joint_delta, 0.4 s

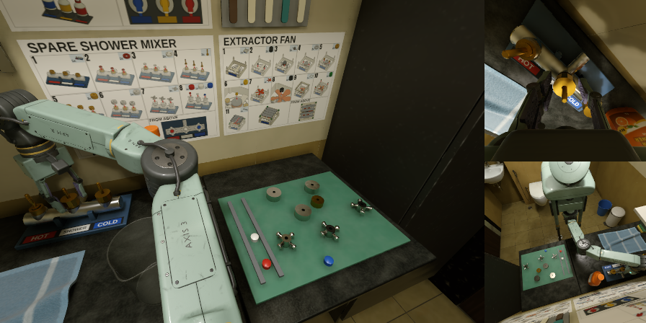R joints 0 105 -84 63 -79 102 -162, 752 337 88, -1 0 -100, 74 -68 0, 47. Torso joints 601. Base. Head -13 34. Camera 242 -21 489, 80 -19 -57, -23 -97 0

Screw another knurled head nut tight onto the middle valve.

R501500500502501500507478 E501500
